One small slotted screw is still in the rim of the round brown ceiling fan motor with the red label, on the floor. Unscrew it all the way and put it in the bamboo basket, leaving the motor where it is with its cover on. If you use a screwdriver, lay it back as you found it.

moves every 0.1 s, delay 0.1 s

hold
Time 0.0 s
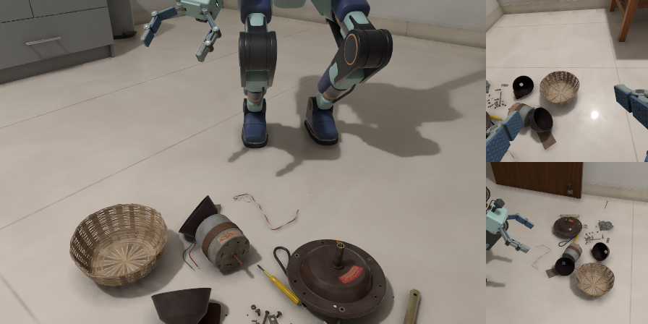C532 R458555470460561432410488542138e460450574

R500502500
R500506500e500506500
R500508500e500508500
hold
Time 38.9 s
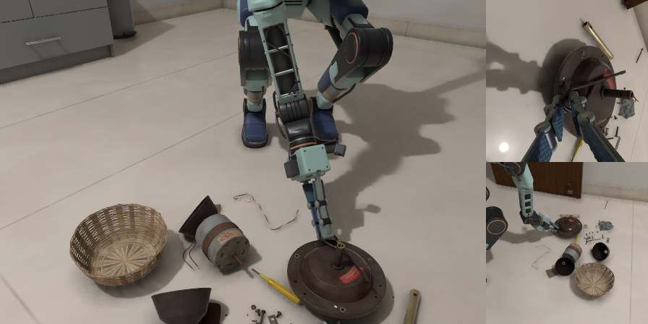C532 R545637410522574436524433430012e508500461

R502488498
R502486497
R502484497
R501484497e502483492
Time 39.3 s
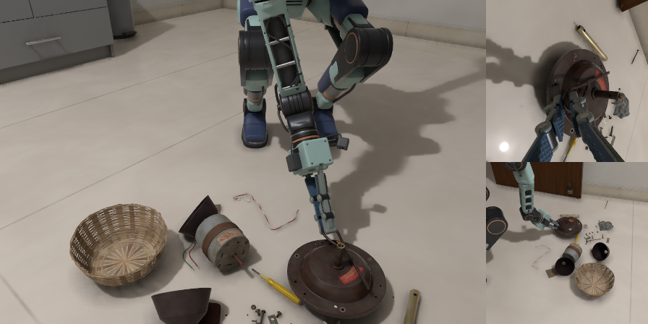C532 R546632409522574437524433430010e507496459

R501485498e503484492
R502485498e500484494
R502483498
R502480498
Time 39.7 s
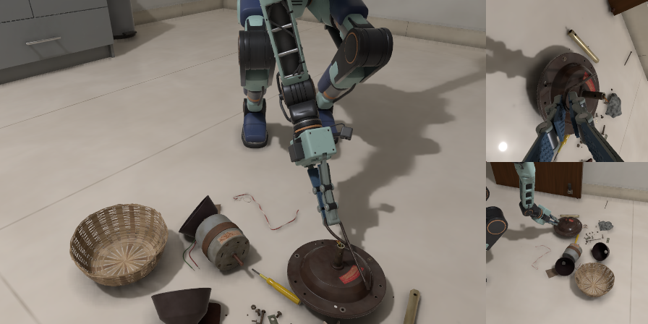C532 R546624408522574436524433430008e507489456

R501477499
R502475500
R502474501
R502475501
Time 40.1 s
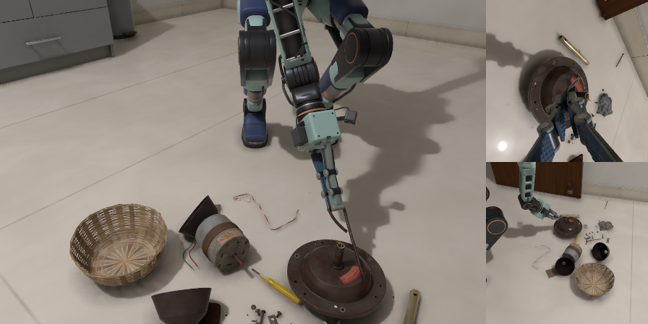C532 R547614408522574436524433430006e506479454

R501477501
R501482500
R501487499
hold
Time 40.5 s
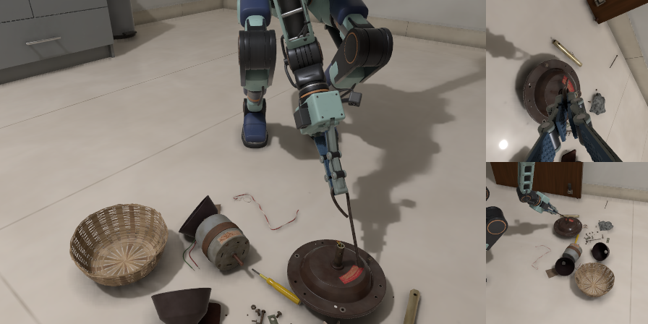C532 R548605408522575437524433429004e505470453

R500499500
hold
hold
R502496498502500501500
R505493496505500502500
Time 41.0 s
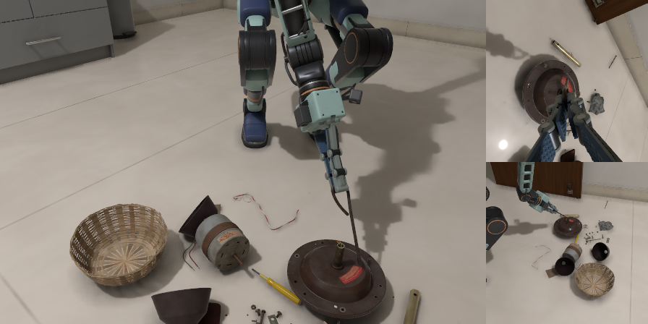C532 R548604408522574437524433429004e505468453

R509487494509500504500
R511483492513500505500
R513480491515501505500
R515479490517501505500
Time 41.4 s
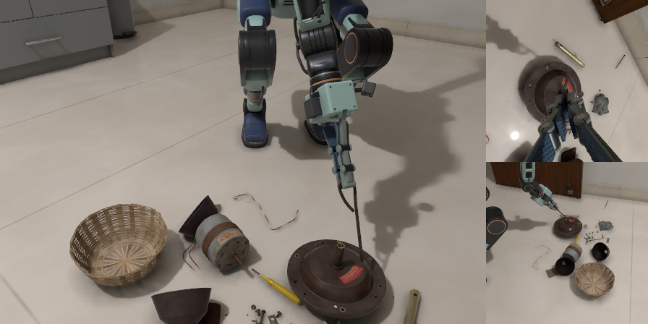C532 R551599406518583447527444422004e514457449

R515483489517500506500
R515488488517500506500
R516495488516500506500
R516499487516500506500
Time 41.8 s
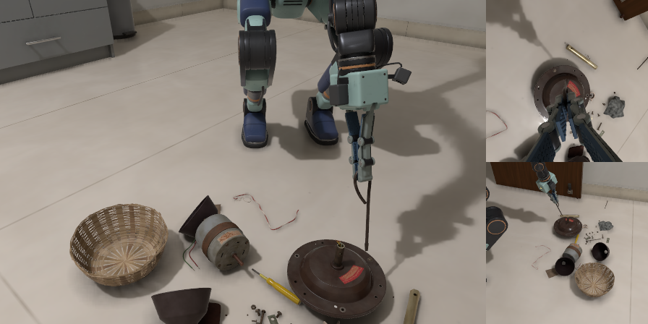C532 R557593402511595470530468410004e537442447

R515503488516500506500
R514505489514500505500
R511509492511500504500
R507511495507500503500
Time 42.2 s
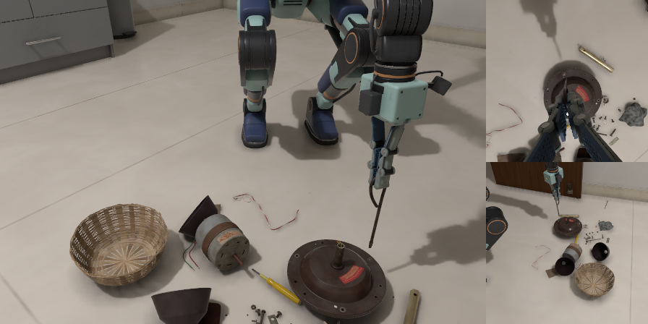C532 R564593397503600493532492406004e560448447

R503511498
R501509499
R500505500500500500500
hold
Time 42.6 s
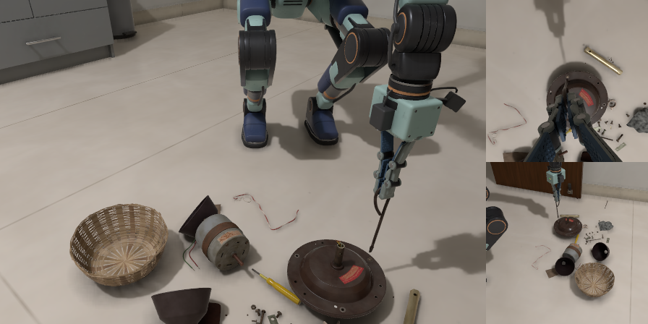C532 R566598395500600499532499405004e563457447

hold
hold
R498500498501480498500
R497500497502460497500
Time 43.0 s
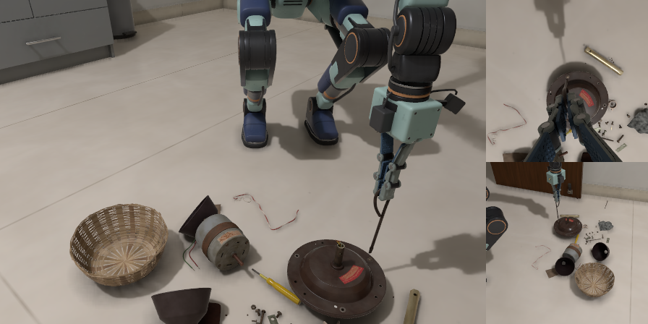C532 R566598395500600500535500407004e564457447

R498501498502453498500
R502501499501453499500
R503501499500453500500
R503500499500453500500
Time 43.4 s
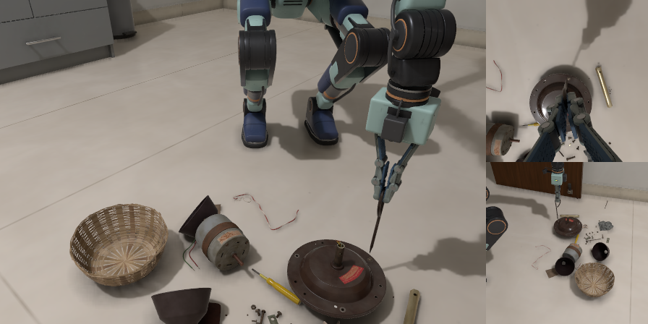C532 R566598394502600503587500452004e556459446

R502501500501453500500
R503501501501453500500
R503500501500453500500
R503500501500453500500
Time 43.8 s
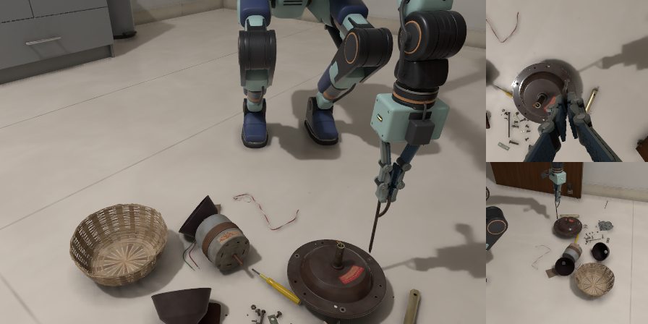C532 R567599394499600504598500521004e553461445

R503500501500453499500
R502501502500456500500
R501500501500472500500
hold
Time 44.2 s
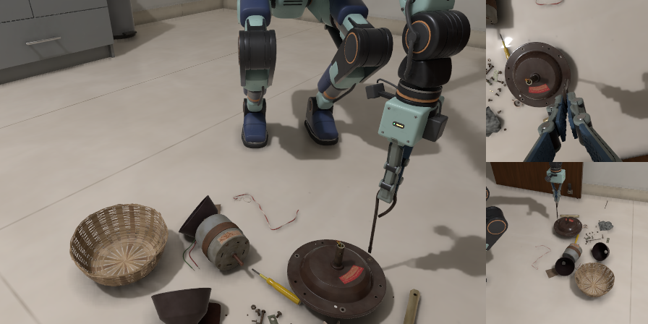C532 R568599395497600502564500577004e551460445

R500500500500499500500
hold
R500501500
R501504498
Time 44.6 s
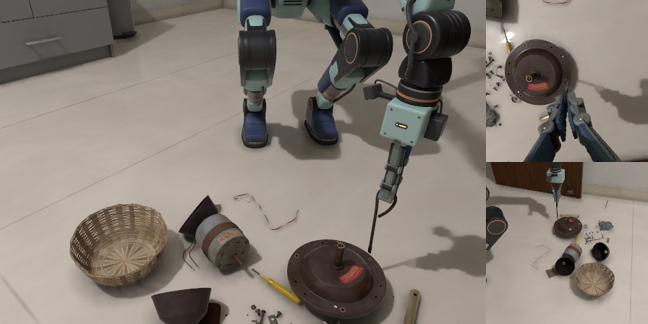C532 R568599395497600502562500579004e550460445

R502507497
R502507498
R501505499
R500503499
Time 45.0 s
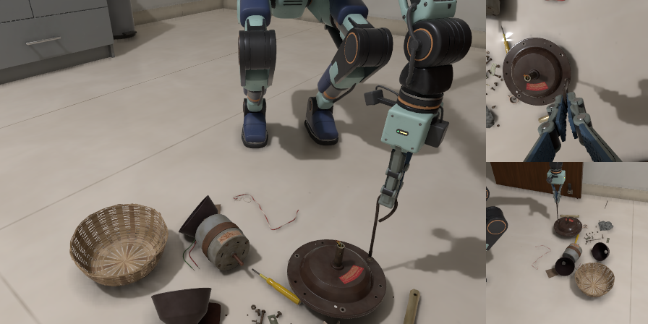C532 R568602394497600502562500579004e551464445

R500503500500499500500
R500505501
R500506501
hold
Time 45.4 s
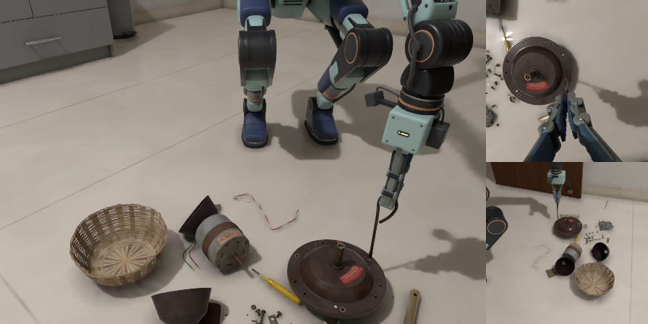C532 R568602394497600502561500579004e551465445

hold
R499504502
R499501502
R499501501
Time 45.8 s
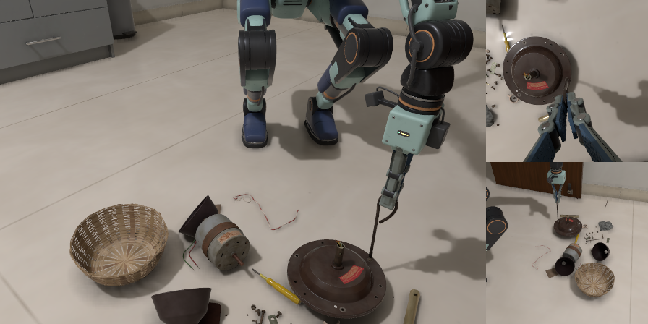C532 R568602394497600502561500579004e551465445

R499501500
hold
R499501499
R499501499
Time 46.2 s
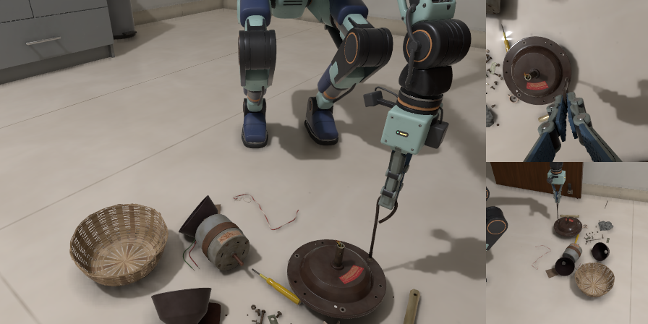C532 R568602394497600502561500579004e550464445

R498501499
R498501499
hold
R499501499
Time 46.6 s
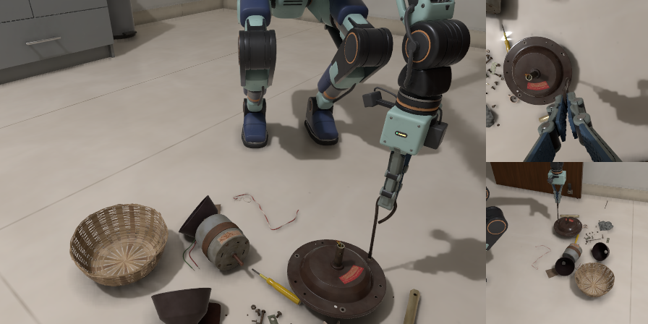C532 R568602393497600502561500579004e550465445

R499501498
R500501499
R501500501
hold
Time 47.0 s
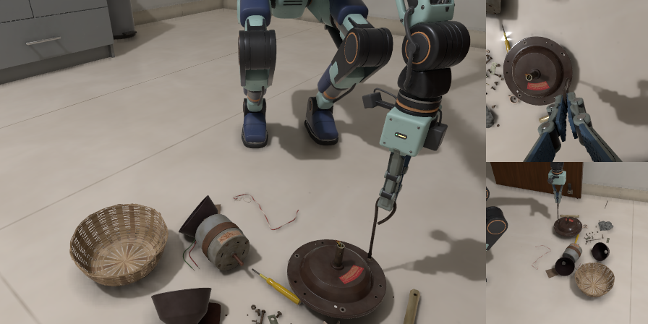C532 R568602393497600503561500579004e550465445

R501499501
R501501501
R501503501
hold
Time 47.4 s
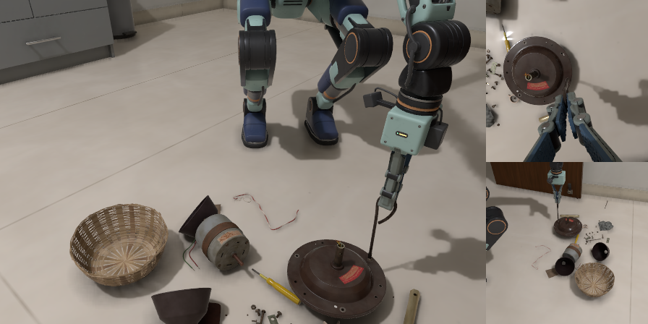C532 R568602393497600502561500579004e551465445

hold
R500502501500495500500
R500502501500489499500
R496502503499486497500
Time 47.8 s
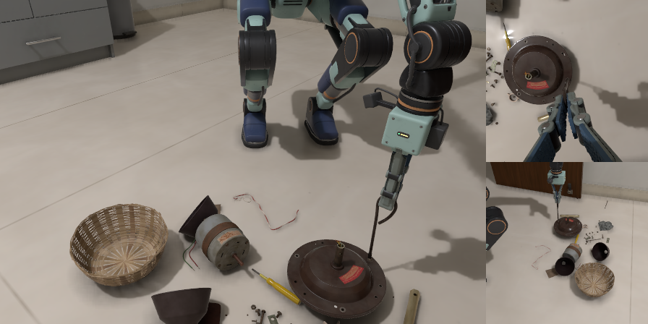C532 R568602394497600502558500582004e551465445

R492503505497485494500
R487504507495488490500
R482505509493492487500
R479507511493495485500
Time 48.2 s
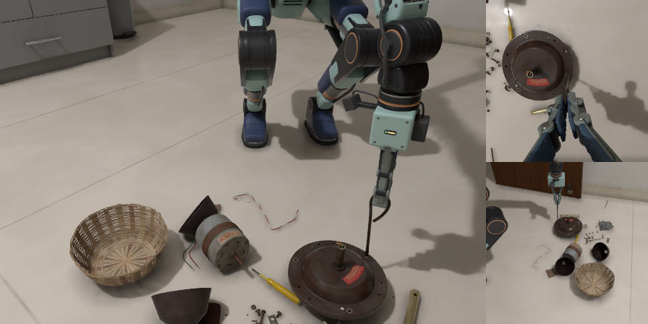C532 R564602395507600497545500590005e542461445

R479509512494496486500
R480511511495495486500
R480513511494495486500
R481515510494495486500
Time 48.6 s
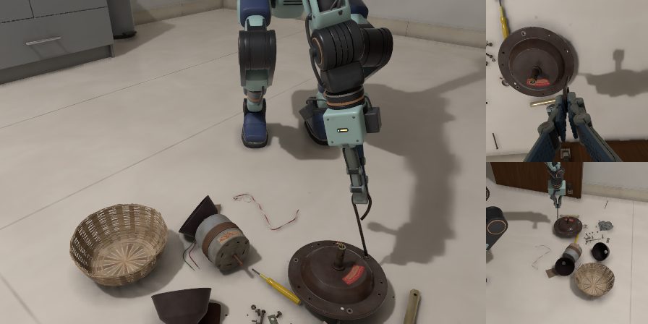C532 R555603399529595488541499591005e515462449

R483516510494496486500
R484518508494496486500
R486519507493496486500
R487520506494497485500
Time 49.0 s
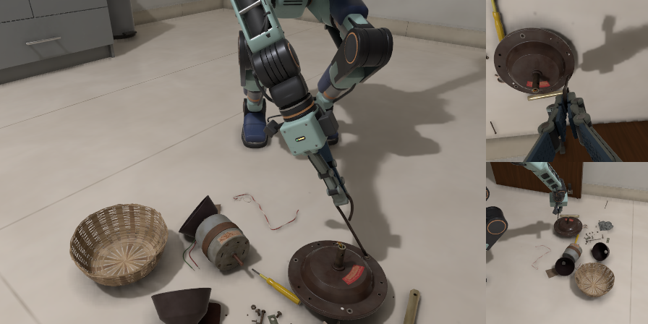C532 R546607402550585481536499593004e488479465

R490520505494497486500
R495516500496494492500
R501511494499491498500
R507505490500489504500e523500477
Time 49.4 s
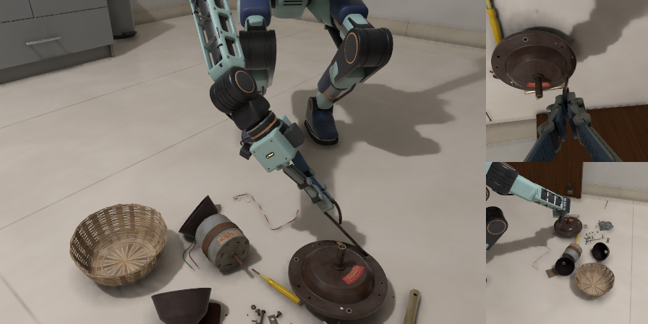C532 R540611402565574480530499595004e481500481

R511502491500489507500e521490473
R514500491501490509500
R514499492501490509500
R514500493501491509500
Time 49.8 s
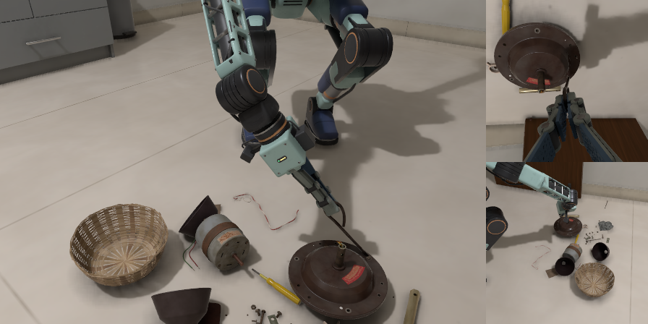C532 R542609398559580491515500599004e489496471

R512501494500492507500
R509503497500494504500
hold
hold
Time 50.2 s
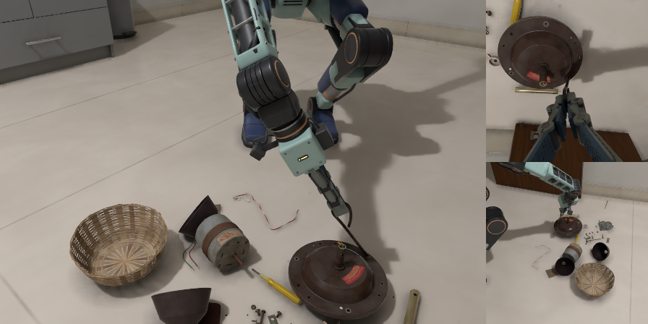C532 R545607395553585498505500600004e496491463

hold
R501499502
R499493502500501501500
R506487501501504506500
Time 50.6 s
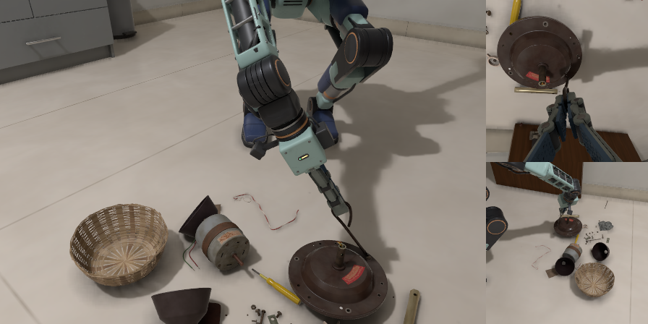C532 R545607396552585498505500600004e496491463

R516485501503508512500
R524487502505510517500
R527489502506512519500
R527491500505512519500
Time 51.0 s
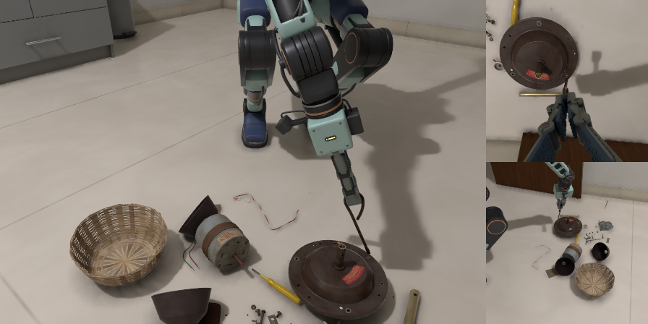C532 R553601396535594496517497598004e500474456

R529493497505512519500
R527495495504511518500
R524496495504510516500
R519499496503508513500
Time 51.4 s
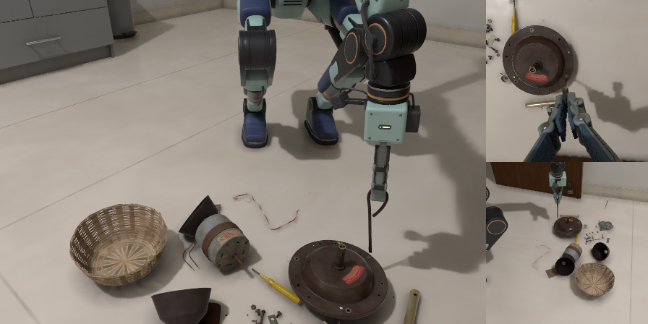C532 R565599395508600499535498594004e531460445

R514502497502505509500
R508503499501503505500
R502501500500501501500
hold
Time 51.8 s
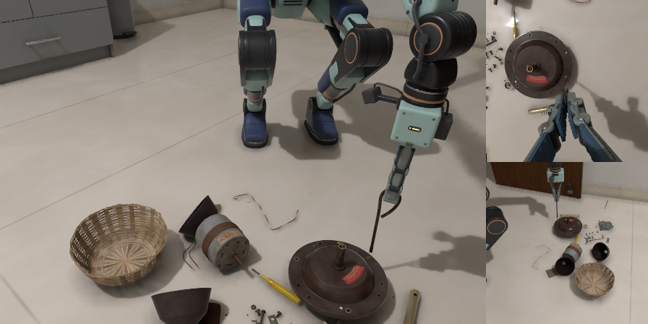C532 R570599394496600502541500591004e547463445

hold
R500504500500504500500
R500507500500508500500
R500507500500506500500
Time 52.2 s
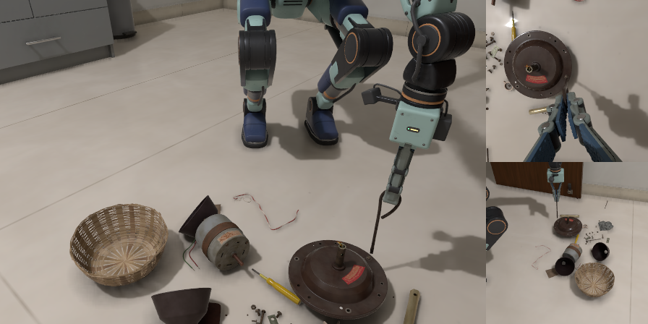C532 R570600394497600502545500589004e547463445

R500505500
R500504500
R500503500
hold
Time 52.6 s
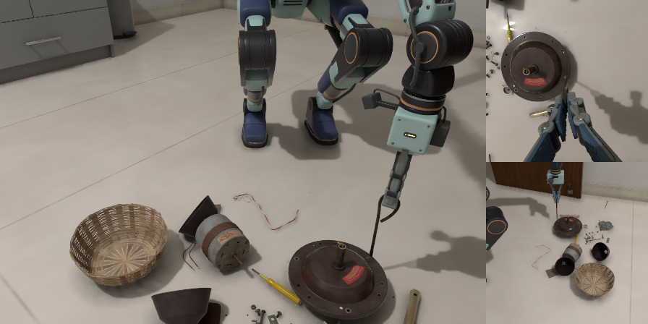C532 R570602394497600502548499588004e547465445

R499502500
hold
hold
R500501499
R500502499
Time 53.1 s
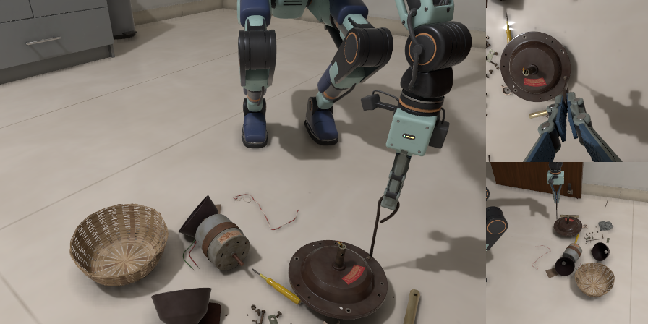C532 R569603395498600502548499588004e547466445

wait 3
R500501500
hold
hold
R499501499
R499501498
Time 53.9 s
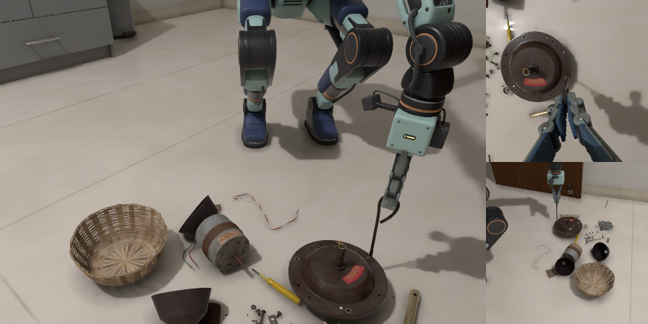C532 R569603394497600502548499588004e547466445

hold
R499501498
hold
R499500498
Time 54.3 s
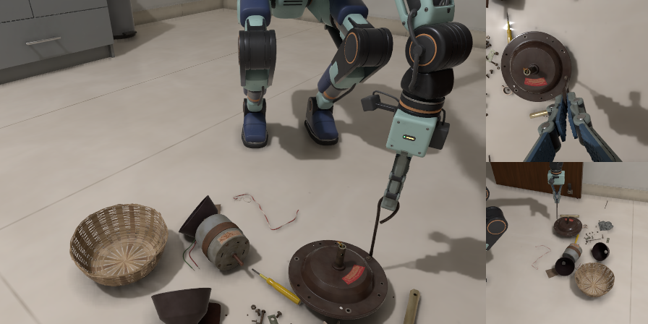C532 R569603394497600503548499588004e547467445

hold
R499500498
R500500499
R501500501
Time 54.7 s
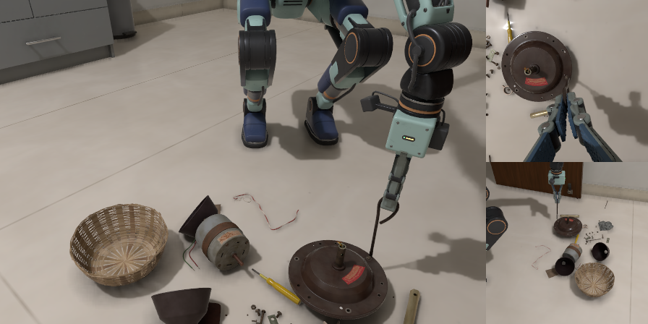C532 R569603393498600503548499588004e546467445

R501500502
R501501502
R501502501
R500503500
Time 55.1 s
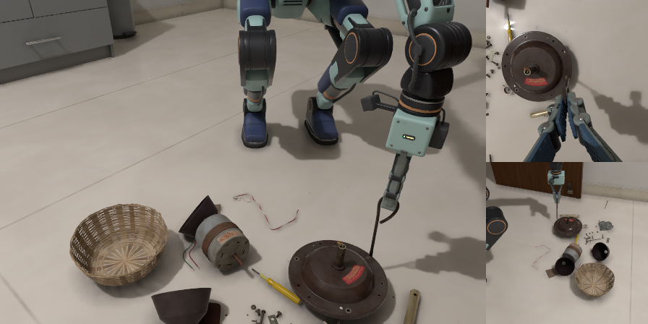C532 R569603394497600502548500588004e547466445

hold
hold
R500503501
hold
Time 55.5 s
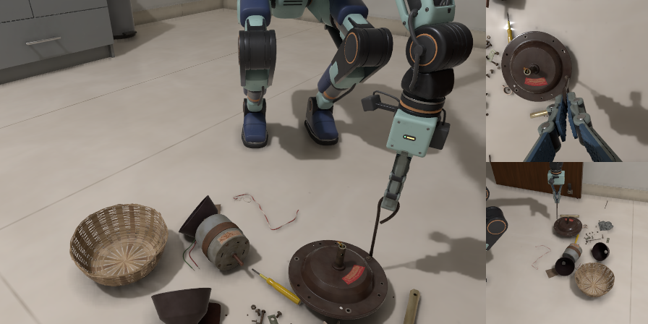C532 R569603394497600502548499588004e547467445

hold
R500501500
R499499499
R499500499
hold
R500501500
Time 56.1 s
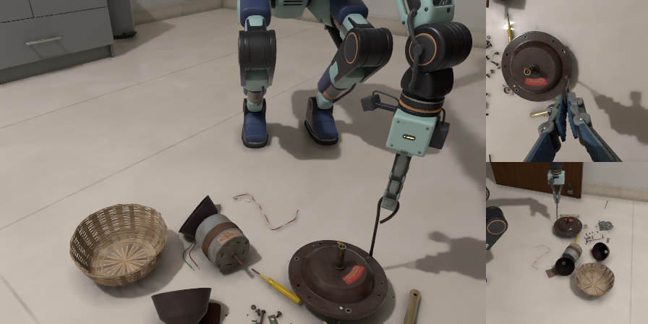C532 R569603394497600502548499588004e547467445

hold
R501501501
hold
R501501501
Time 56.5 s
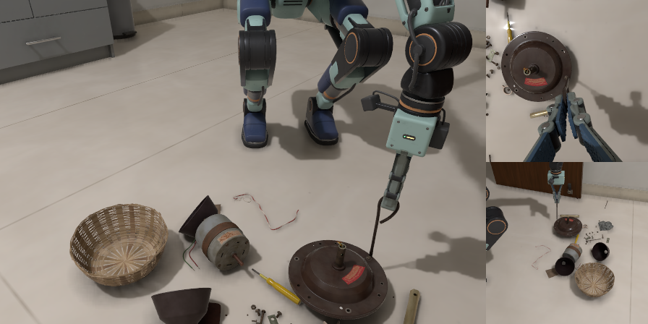C532 R569603394497600502548499588004e547467445

hold
R501501502
hold
R501501502
